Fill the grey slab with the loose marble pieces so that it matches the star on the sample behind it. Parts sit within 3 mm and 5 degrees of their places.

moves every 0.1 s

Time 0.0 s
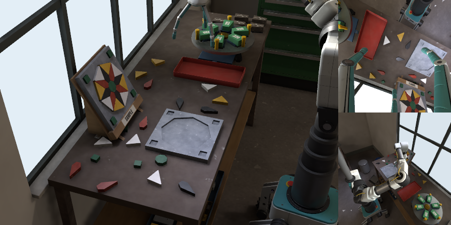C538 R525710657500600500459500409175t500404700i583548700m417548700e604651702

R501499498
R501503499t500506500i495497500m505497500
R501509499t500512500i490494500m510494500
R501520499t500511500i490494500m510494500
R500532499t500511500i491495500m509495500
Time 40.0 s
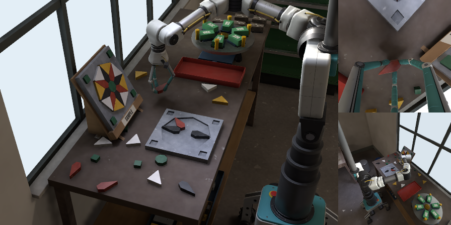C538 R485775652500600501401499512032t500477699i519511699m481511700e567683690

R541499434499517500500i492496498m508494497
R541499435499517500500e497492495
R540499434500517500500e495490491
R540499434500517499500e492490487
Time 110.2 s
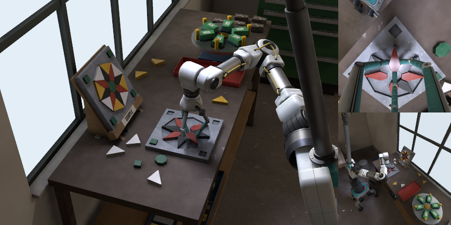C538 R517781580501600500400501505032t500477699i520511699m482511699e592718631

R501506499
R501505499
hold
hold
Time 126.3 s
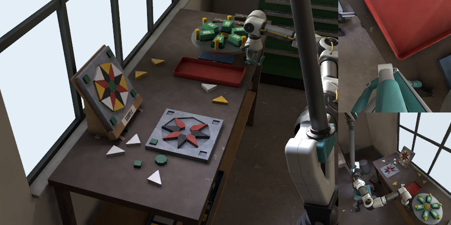C538 R598795714501600494481506598096t500575665i460467586m532482552e664728653

R492479490t500415542i520522426
R494475492t500426538i520520427
R496477493t500435535
R499484495t500437534i521520427
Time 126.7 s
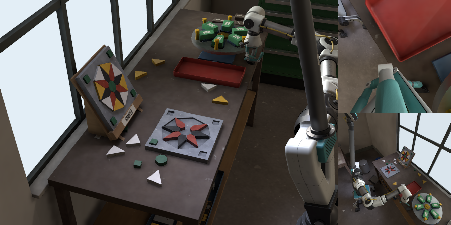C538 R596788712501600493481507598097t500577661i460467586m532482552e663727653

Rt500437535i521520426
Rt500435539i520520427
Rt500441537i521521424
Rt500437539i520520426
Rt500439540i522521424
R500498499500499500500t500435543i517520425
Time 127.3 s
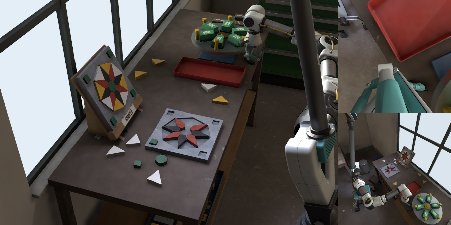C538 R596787711501600493481507598099t500579656i460467586m532482552e663726653

R500495499500495500500i521520426
R500492498500490500500t500433541i523521424
R499488498501484501500t500440538i517520425
R498485497501480501500t500434541e495494501
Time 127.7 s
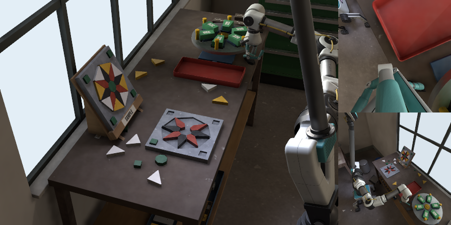C538 R596786711501600493473507596098t500579657i460467586m532482552e662726653

R498483497501477501500t500431543i520520427e495494501
R498482497501475501500t500438539i517520424e495493501
R499482497501475501500t500436538e494495501
R498482498502475501500t500436540i521521427e494495501
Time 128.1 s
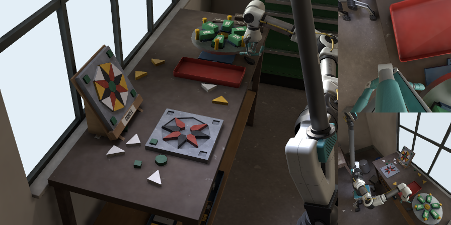C538 R595781711502600495449505586099t500580655i460467586m532482552e662724653

R498482497502475501500t500430544i518520424e495495501
R498482497502475501500t500429545i521520427
R497482496501475501500t500440539i521521427
R496482496501475501500t500434540i522521424
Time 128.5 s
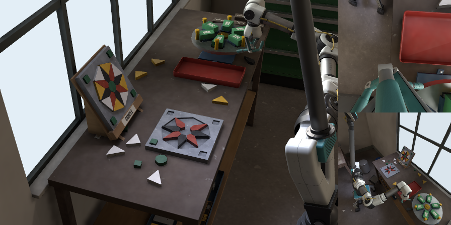C538 R594775711501600497427503569098t500578658i460467586m532482552e662723653

R495483496501475501500t500441537i521522426
R495483496501475501500t500437539i520520426
R495483496501475501500t500439540i522521424
R495483496501475501500t500436542
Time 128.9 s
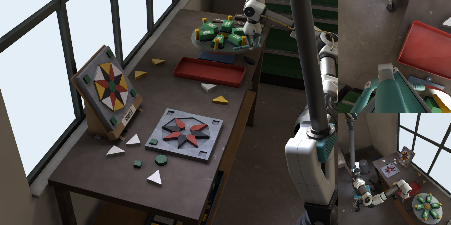C538 R593771710501600499411501546099t500579655i460467586m532482552e661722653

R495485496501478501500t500435542i523521425
R496487496501482501500t500433542i522521424
R497491497501488500500t500430543
Rt500438539i517520425
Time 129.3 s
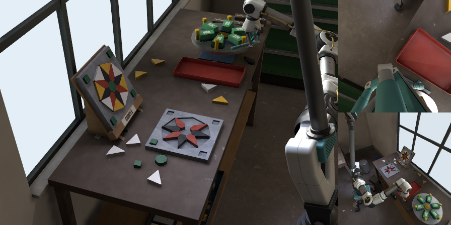C538 R591767710500600500404500527098t500578658i460467586m532482552e660721653

Rt500432541i523521424
Rt500438538i517520425
Rt500436540
Ri520520427
Rt500446537i516519429m485517457
Rt500423546i499509439m500506473
